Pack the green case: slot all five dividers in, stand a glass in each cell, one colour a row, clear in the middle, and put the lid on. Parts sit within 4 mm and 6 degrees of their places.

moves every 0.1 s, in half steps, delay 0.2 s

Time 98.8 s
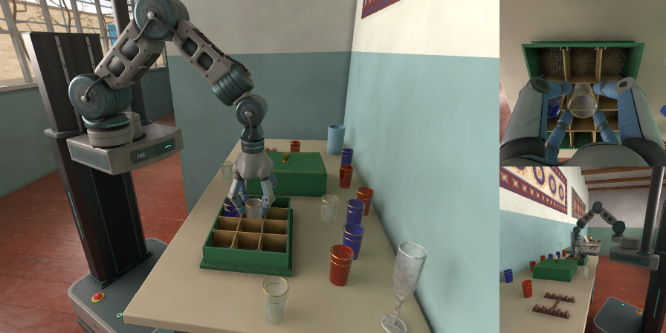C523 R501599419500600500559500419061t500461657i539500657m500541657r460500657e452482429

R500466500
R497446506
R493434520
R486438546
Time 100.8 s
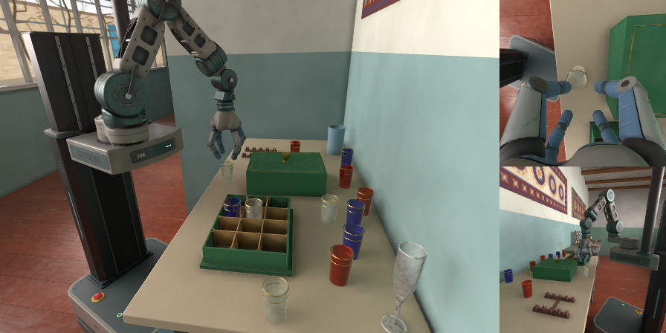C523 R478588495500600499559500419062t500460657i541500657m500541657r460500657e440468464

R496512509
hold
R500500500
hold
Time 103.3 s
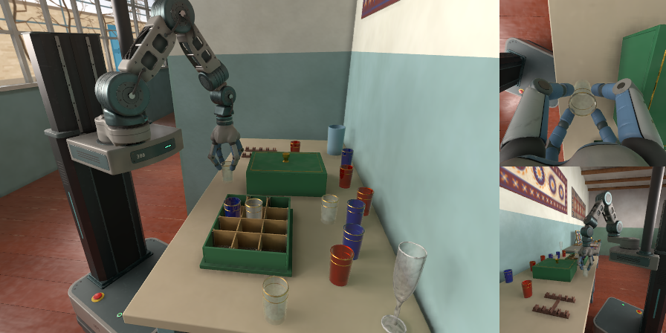C523 R476601500500600500560500420050t500467657i533500657m500535657r466500657e446476473

Rt500504500m500497500r504500500
Rt500499500i499500500m500501501r501500500
Rt500503498i493500497m500495498r507500497
Rt500507497i487500495m500489496r513500495
Rt500510497i484500494m500486495r515500494
Ri485500494m500488496
R500488500t500508497r515500494
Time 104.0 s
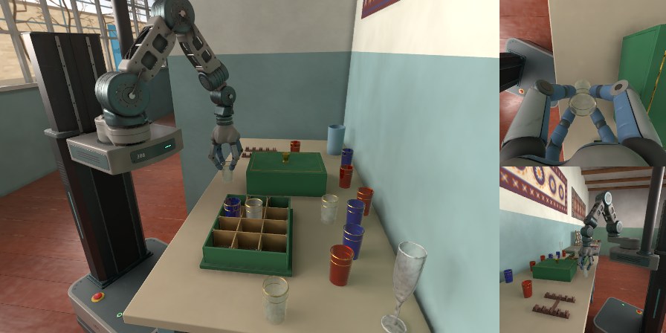C523 R476601500500600500560500420041t500471656i529500657m500531656r469500657e447476473

R501466497
R504438486
R512418471
R520412453
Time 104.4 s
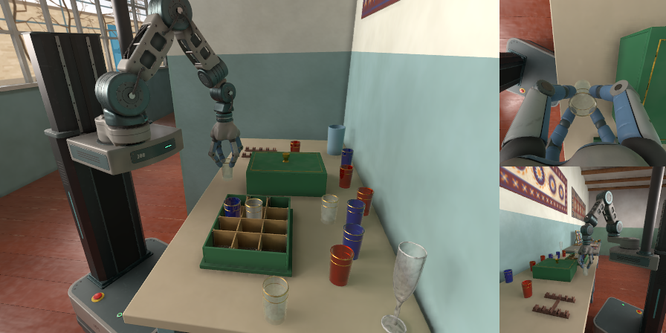C523 R476596500500600500560500420040t500471657i529500657m500531656r470500657e445474472

R529418435
R534432420
R539448411
R541464403
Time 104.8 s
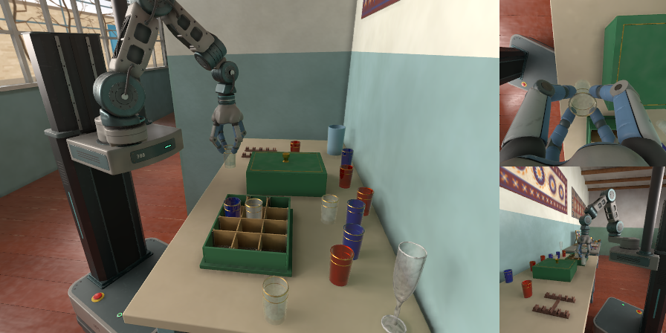C523 R481579489501600500560500420040t500471657i529500657m500531656r470500657e437466460

R541478399
R543490398
R543500398
R545508397
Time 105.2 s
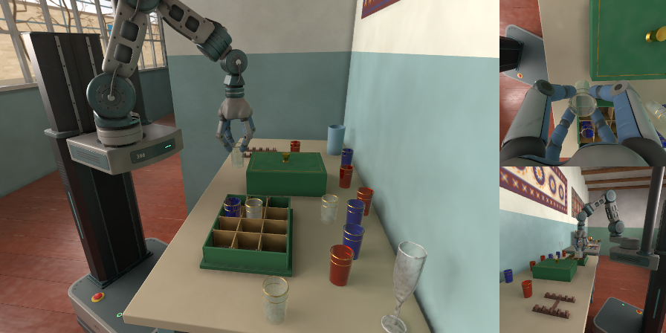C523 R489572468500600500560500420040t500471657i529500657m500531656r470500657e434465450

R545514397
R541520403
R536526415
R529532435e526528472
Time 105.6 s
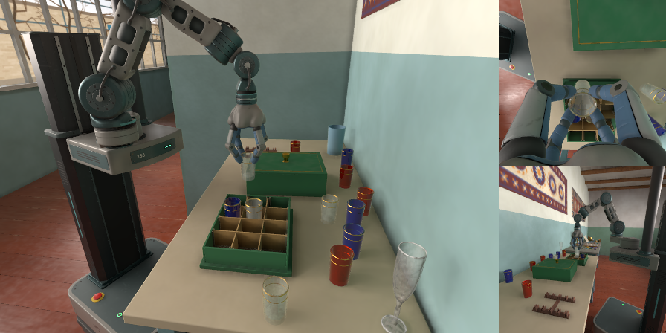C523 R499574447500600500560500420040t500471657i529500657m500531656r470500657e439467443

R517534459
R507526480
R503512496
R500504500
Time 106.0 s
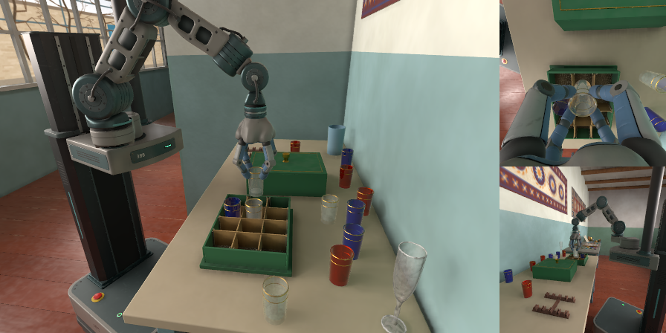C523 R503581434500600500560500420040t500471657i529500657m500531656r470500657e445473437

hold
hold
hold
R499514503
R499534503
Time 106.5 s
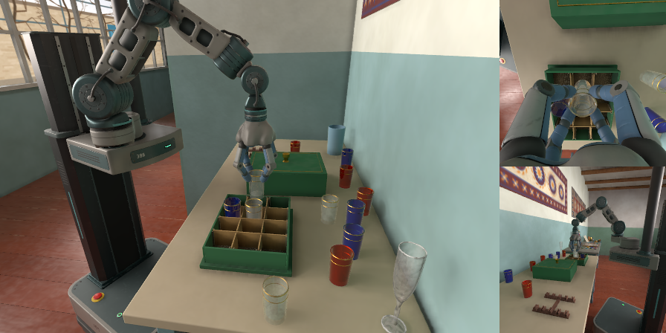C523 R504582434500600500560500420040t500471657i529500657m500531656r470500657e446474436

R498552501
R500560500
R500554500i485499493m500489496
R500540500
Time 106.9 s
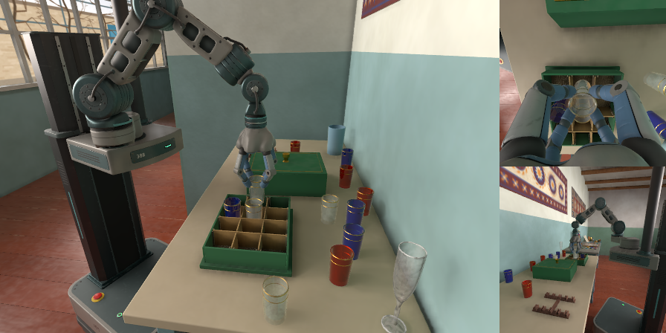C523 R504588434500600500560500420040t500471657i529500657m500531656r470500657e449476436

R500524500
R500512500
R500506500
hold
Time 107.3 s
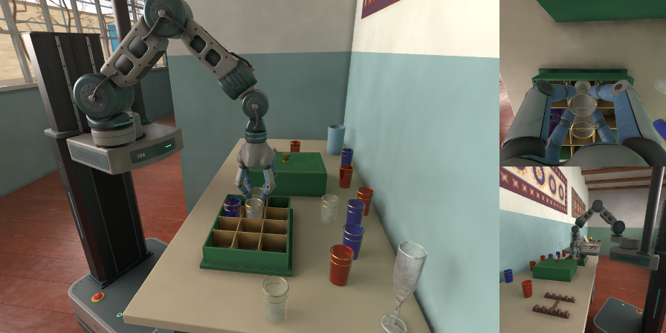C523 R504598434500600500560500420040t500471657i529500657m500531656r470500657e454480436

hold
Rt500504498i492500497m500495498r508500497
Rt500500501i499500500m500501500r499500500
Rt500498500i502500500m500502500r498500500
Rt500496500i504500500m500504500r496500500
Rt500491500i510500500m500509500r492500500
Rt500491500i510500500
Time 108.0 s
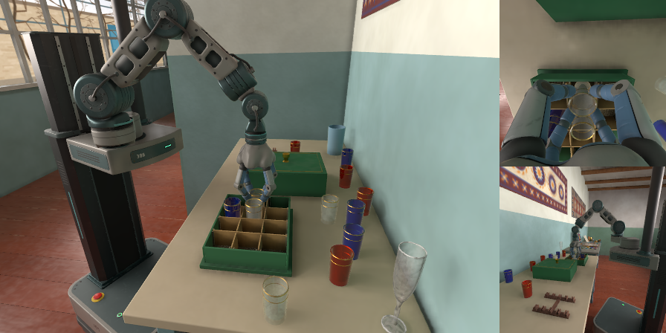C523 R504598435500600500560500420044t500469657i531500657m500533656r468500657e454481436

Ri507500500m500505500
Rt500497500m500501501
R500488500m500500501
R500468500t500500501
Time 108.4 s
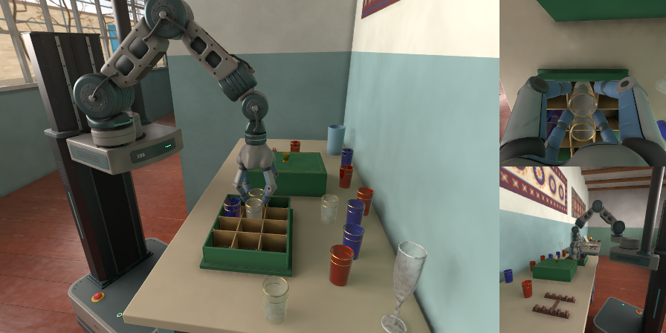C523 R504598434500600500560500420061t500460657i540500657m500540657r461500657e454481436

R501450502
R504444507
R507456517
R510476527
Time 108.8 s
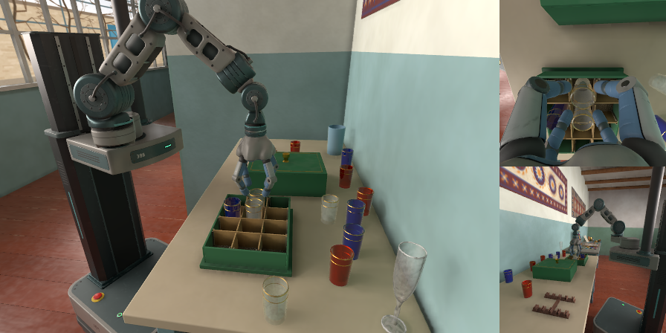C523 R504591435501600500560500420062t500460658i540500657m500540657r460500657e451478437

R510492522
R507498512
hold
hold
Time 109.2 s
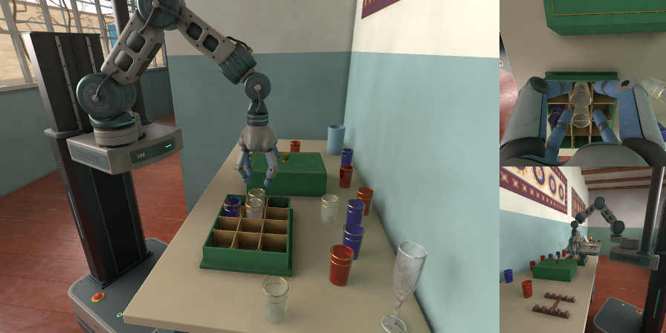C523 R505586439500600500560500420061t500460658i541500657m500540657r460500657e450475439

B500500501
B500500511
B500500528
R499500503 B500500544
B500500548
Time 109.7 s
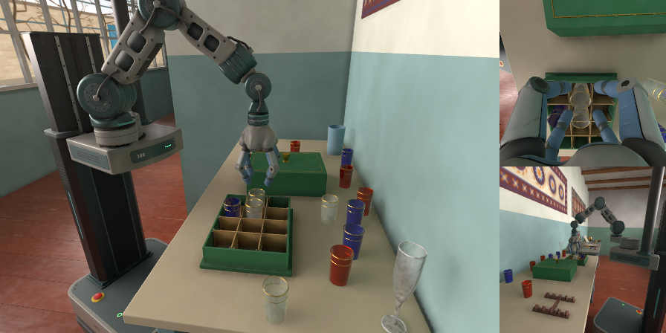C523 R506586441500600500561500421061t500460658i541500657m500540657r460500657e452475441

R501500502 B500500539
B500500521
B506500507
R499500496 B520500505
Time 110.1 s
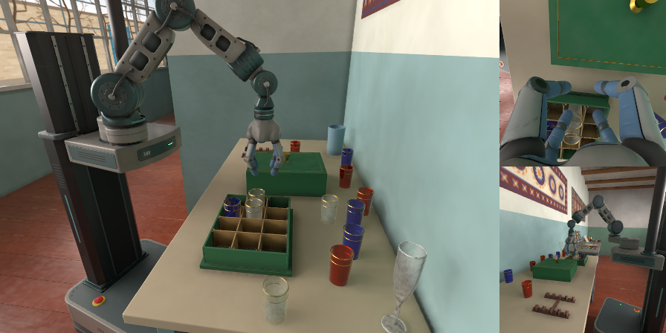C523 R511586458500600500570500429061t500460658i541500657m500540657r460500657e456475450

B535500512
B545501517
B546501518
B538500514
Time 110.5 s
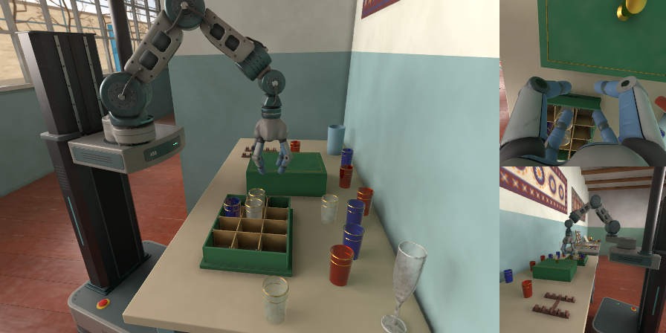C523 R518586458501600500572500431061t500460658i541500657m500540657r460500657e464475448

B523500508
hold
hold
hold
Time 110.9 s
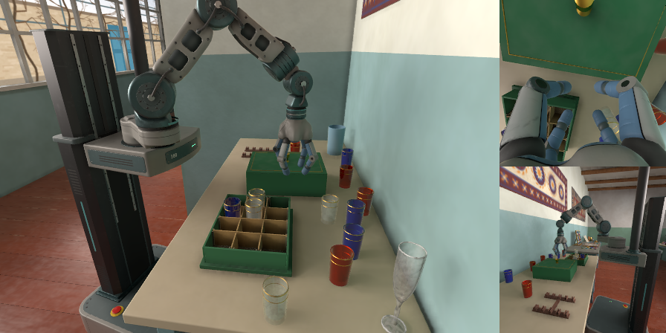C523 R535587457500600500575500434061t500460658i541500657m500540657r460500657e480475445

hold
hold
hold
hold
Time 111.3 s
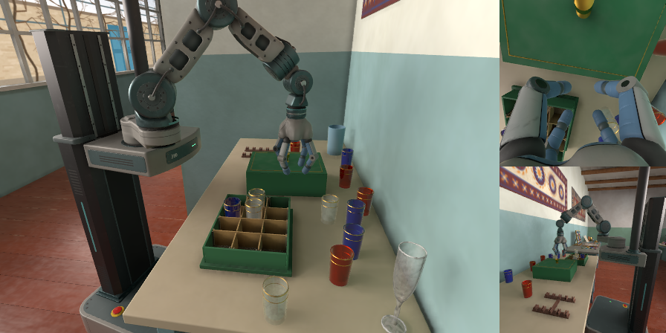C523 R535587458500600500575500434061t500460658i541500657m500540657r460500657e480475446

R511492487500506500500
R524486468500512500500
R541490447500520500500
R553498431500526500500
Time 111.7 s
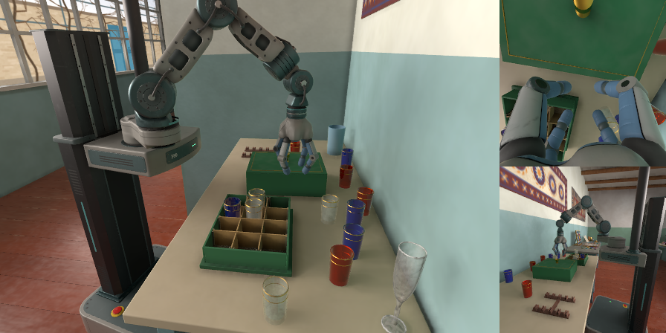C523 R535586457500600500574500433061t500460658i541500657m500540657r460500657e480475445

R560506420500530500500
R562512418500530500500
R558518425500528500500
R550522436499524498500
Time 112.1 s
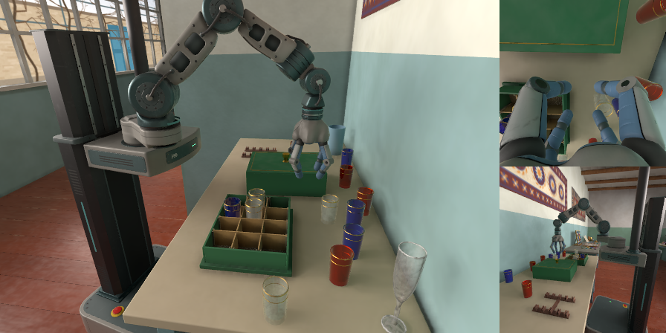C523 R545585443500600500561500421061t500460658i541500657m500540657r460500657e486479440

R535526457499518498500
R521526473499512498500
R511516488
hold
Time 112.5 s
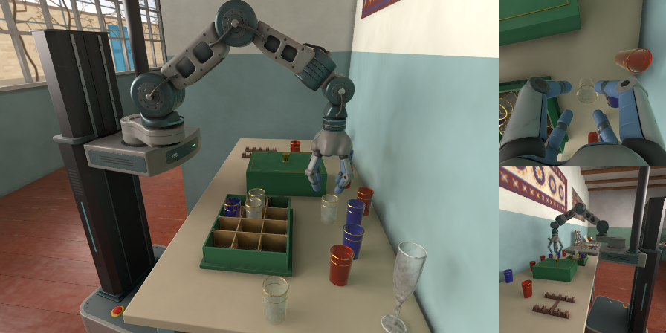C523 R556589430500600501546501411061t500460658i541500657m500540657r460500657e495487434

hold
R498500501
hold
hold
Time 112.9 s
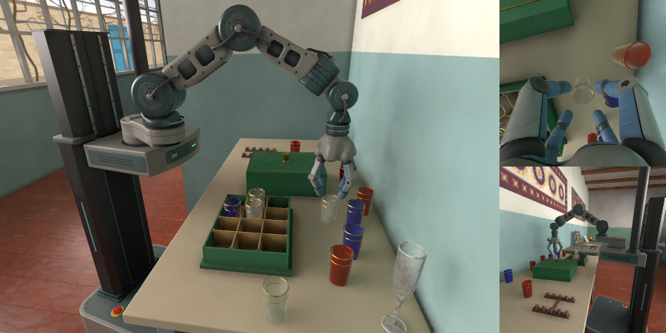C523 R557591428500600500545500410061t500460658i541500657m500540657r460500657e496489434

R500500500
R500506500
R500518500
R500528500
R500536500
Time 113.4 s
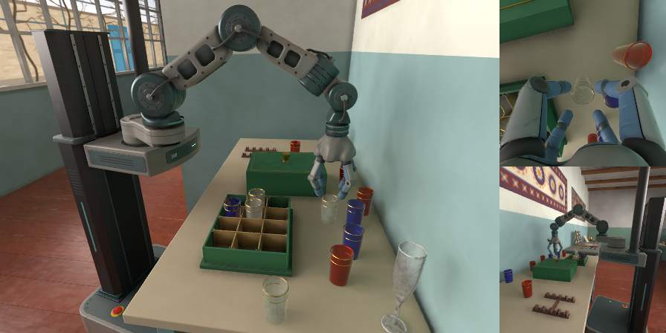C523 R557592428500600500545500410061t500460658i541500657m500540657r460500657e496489434

R500536500
R500528500
R500516500
hold
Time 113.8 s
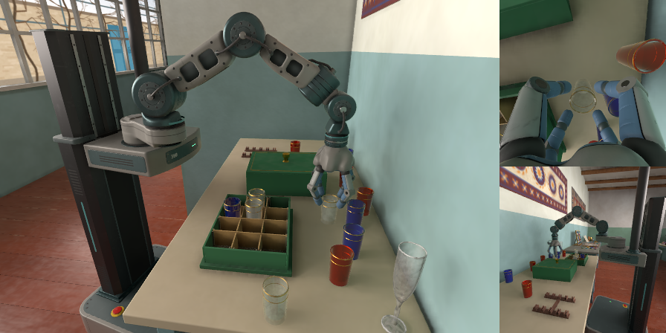C523 R557600428500600500545500410061t500460658i541500657m500540657r460500657e498492433

hold
R500500500
hold
Rt500506500i496500500m500495500r504500500
hold
Rt500506500i496500500m500495500r504500500
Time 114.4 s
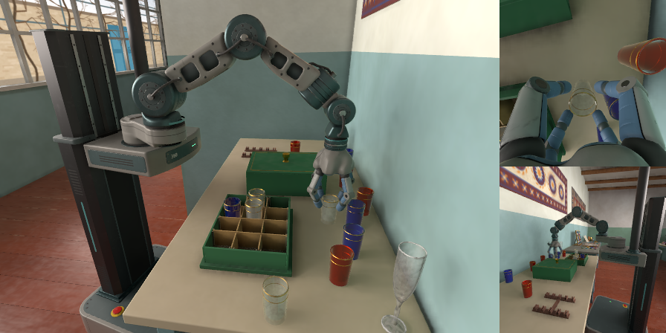C523 R557601428500600500545500410061t500460658i540500657m500540657r460500657e499493433

Rt500506500i496500500m500495500r504500500
Rt500506500i496500500m500495500r504500500
Rt500506500i496500500m500495500r504500500
Rt500506499i496500500m500495500r504500500
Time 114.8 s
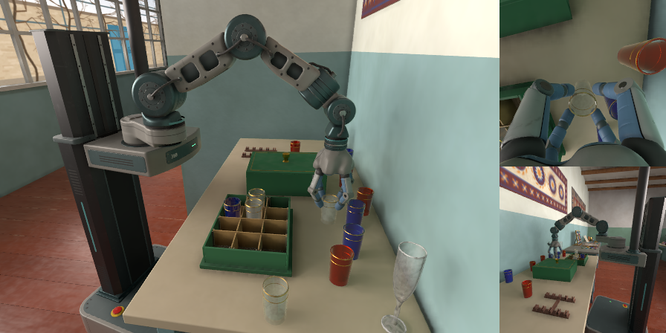C523 R557601428500600500545500410046t500469658i535500657m500534657r465500657e499493433

Rt500501499i496500500m500500499r504500500
Ri496500500m500500499r504500500
Ri496500500r499500500
Rt500503499i498500499m500496499r502500499
Rt500507498i493500497m500490497r508500497
Rt500510497i487500495m500485495r515500495
Rt500510496i486500494m500484494r516500494
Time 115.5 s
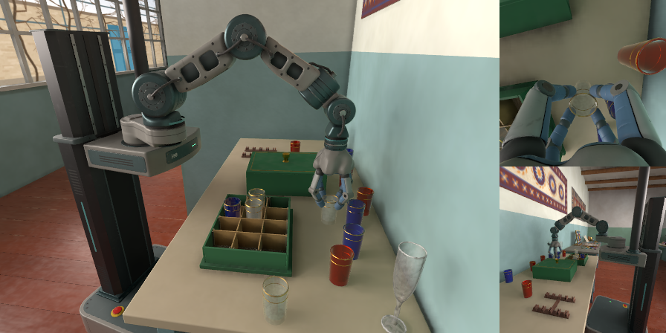C523 R557601428500600500545500410041t500472657i530500657m500532657r469500657e499493433

R500496500
R498478499
R493456498
R479434492e462460492
R464422483498498501500e449452490
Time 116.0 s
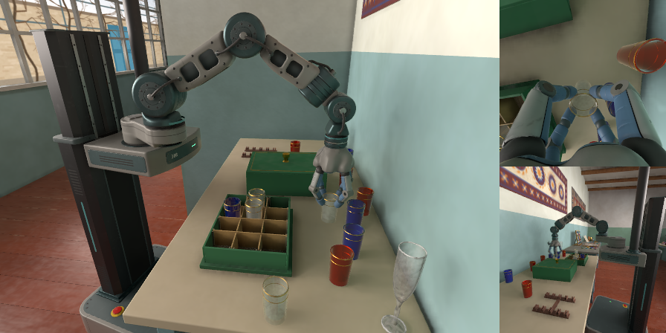C523 R557598428500600500545500411039t500473657i529500657m500531657r470500657e498492433

R443422475501496502500
R429430470501494502500
R419442465501494502500
R412454463501492502500
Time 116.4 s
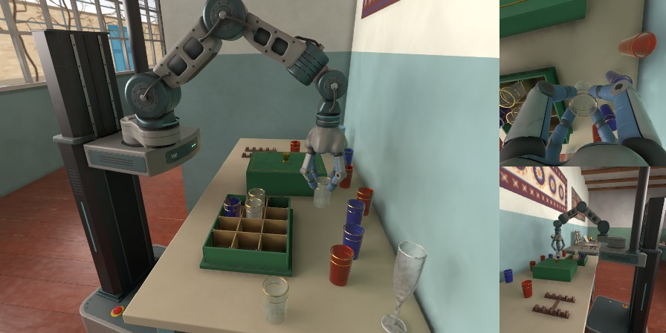C523 R548583424500600500546500411039t500473657i529500657m500531657r470500657e488482431

R409466459501490502500
R407474458500490500500
R405482459500490500500
R403490459501490502500
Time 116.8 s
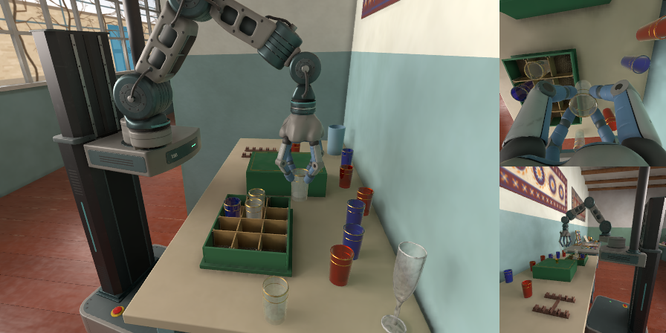C523 R529574416501600500552500415039t500473657i529500657m500531657r470500657e471472427

R405502459501492502500
R408512462501492502500
R424522468
R443530475501496502500
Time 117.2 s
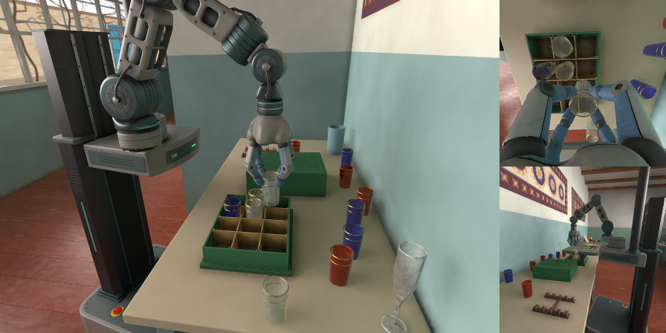C523 R509573407501600500557499418039t500473657i529500657m500531657r470500657e455466423

R469536486
R488536493
R498522499
hold
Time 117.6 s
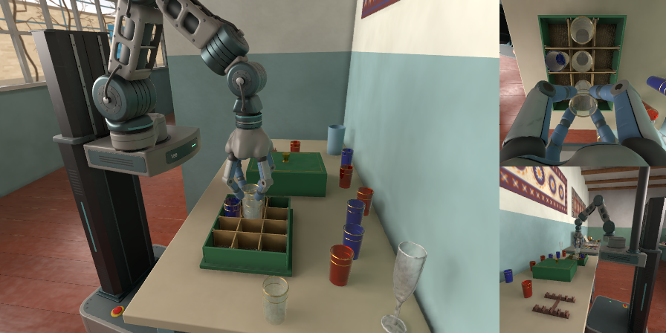C523 R499580403500600500560500420039t500473657i529500657m500531657r470500657e449465420

hold
hold
hold
R501516502
R499536504
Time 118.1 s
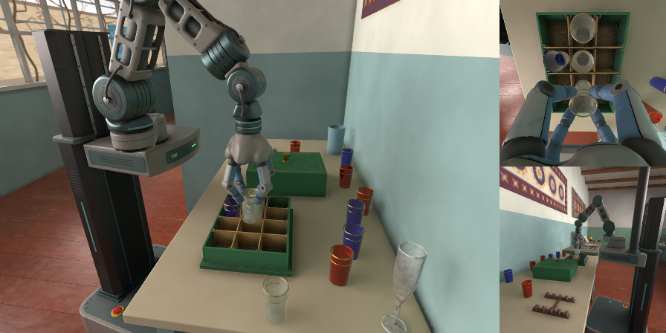C523 R499582403500600500559500420039t500473657i529500657m500531657r470500657e451466420

R499556502498500501500e528524490
R498562501
R498552501
R501538502
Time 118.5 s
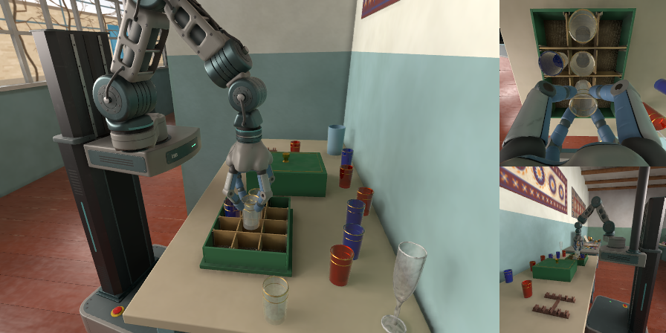C523 R499589404500600500560500420039t500473657i529500657m500531657r470500657e455469418

R501524502
R500514500
hold
R500500500m499484494
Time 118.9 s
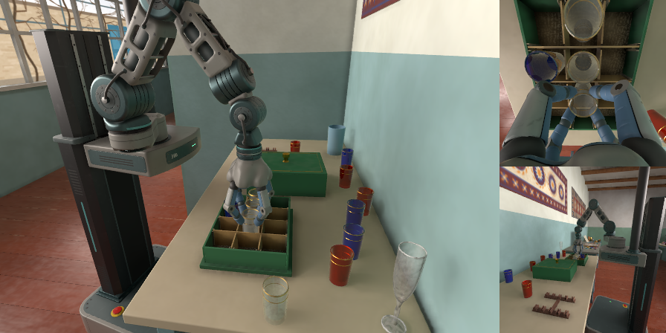C523 R499598404500600499559500420039t500473657i529500657m500531657r470500657e460473417

Rm499484494
Rm499484494
Rm499485494
R500500500t500505498i493500497m499492497r508500497
Rt500501500i499500500m500499500r499500500
Rt500498500i502500500m500502500r498500500
Rt500496500i504500500m500504500r496500500
Rt500488500i511500500m500510500r490500500
Rt500488500m500510500
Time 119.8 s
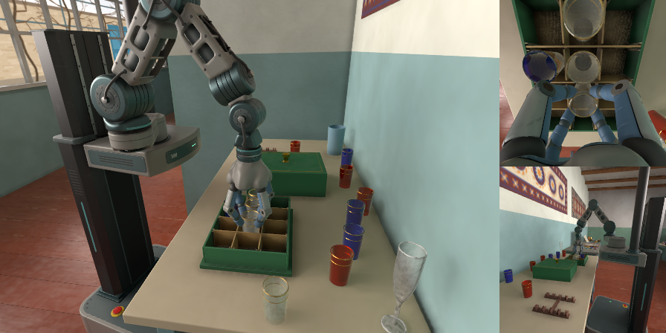C523 R499598404500600499559500420042t500472657i530500657m500533657r469500657e461473417

Rt500492500i506500500m500504500r494500500
Rt500498500
R500490500
R500470500
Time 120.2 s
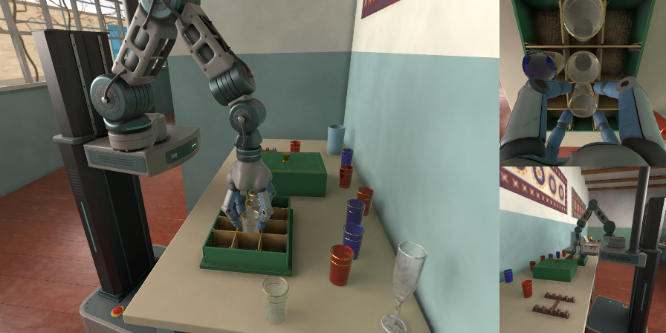C523 R499598404500600499559500420063t500460657i540500657m500542657r460500657e461474417

R502448491
R504436476
R509438452
R516450425
